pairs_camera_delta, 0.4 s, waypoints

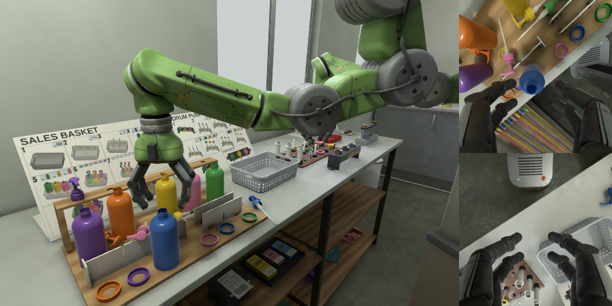R 325 -57 934, 0 95 31, -97 8 -22, 41, tips 18 -29 147, 18 28 147, -18 28 147, -18 -28 147. L -139 98 537, 2 95 32, 100 -1 -2, 61, tips 18 39 147, 18 -39 147, -18 -39 147, -18 39 147. Base. Camera 1276, 0 -95 -31

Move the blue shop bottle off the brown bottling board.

R: position x=+1 y=+0 z=+1 rotation rx=-0.1 ry=+0.0 rz=+0.0 grip=+1 thumb thumb_x=+0 thumb_y=+0 thumb_z=+1 index index_x=+0 index_y=+0 index_z=+0 middle middle_x=+0 middle_y=+0 middle_z=+0 ring ring_x=+0 ring_y=+0 ring_z=+0 | L: position x=-7 y=+29 z=+6 rotation rx=-0.6 ry=-0.2 rz=+1.0 grip=+1 thumb thumb_x=+0 thumb_y=+0 thumb_z=+0 index index_x=+0 index_y=+0 index_z=+0 ring ring_x=+0 ring_y=+0 ring_z=+0 | base forward=+0 left=+0 turn_left=+0.0
